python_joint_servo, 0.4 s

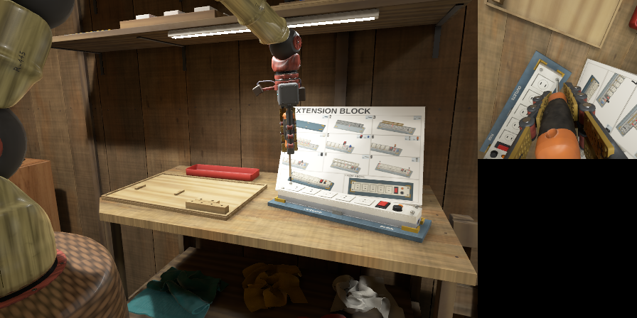R joints 4 25 22 70 0 57 49, 736 -48 966, 10 -1 -100, 80 60 7, 27. Torso joints 140. Base. Camera -48 -530 1130, 74 64 -21, 65 -76 -2
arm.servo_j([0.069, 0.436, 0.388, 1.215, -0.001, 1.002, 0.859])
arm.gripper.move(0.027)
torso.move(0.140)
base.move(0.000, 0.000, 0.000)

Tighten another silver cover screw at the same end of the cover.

arm.servo_j([0.068, 0.441, 0.385, 1.209, 0.001, 1.007, -0.070])
arm.gripper.move(0.000)
